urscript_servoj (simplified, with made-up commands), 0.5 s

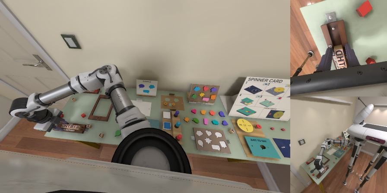R joints -28 91 -98 95 -90 82 -148, 376 519 35, 1 0 -100, 100 1 1, 33. Torso joints 520. Base. Head 7 54. Camera 242 9 603, 58 7 -81, 12 -99 0
servoj([-0.4916, 1.5942, -1.7033, 1.6621, -1.5642, 1.4390, -2.5746])
rq_move(179)
set_torso([0.520])
set_base([0.000, 0.000, 0.0000])
set_head([0.1198, 0.9485])

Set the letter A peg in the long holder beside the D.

servoj([-0.4867, 1.6156, -1.6809, 1.6637, -1.5411, 1.4591, -2.5803])
set_base([0.000, 0.000, -0.0001])
